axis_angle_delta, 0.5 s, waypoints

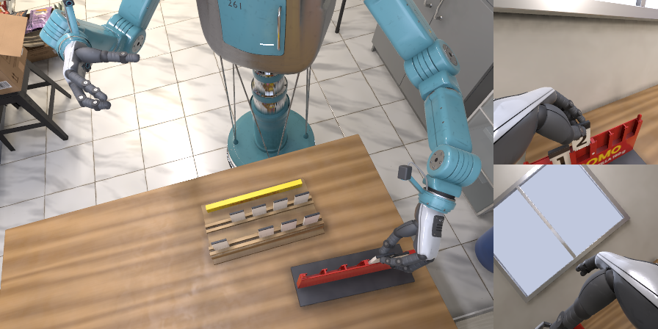R 552 -85 485, -8 100 -6, 99 9 13, 96, tips 15 -12 123, 21 106 124, 4 106 125. L 616 489 210, 37 -49 -79, -85 -53 -7, 1, tips 15 -38 124, 24 -55 125, 6 -54 125. Base. Camera 849 326 940, -41 -23 -88, -37 93 -8

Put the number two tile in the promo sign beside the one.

right position: 0.0 0.0 0.0
left position: 0.0 0.0 -2.2; gripper: 0.0; thumb: 0.1 -1.1 -0.4; index: -0.1 0.5 -0.2; middle: 0.0 0.7 -0.3
base: 0.0 0.0 0.0
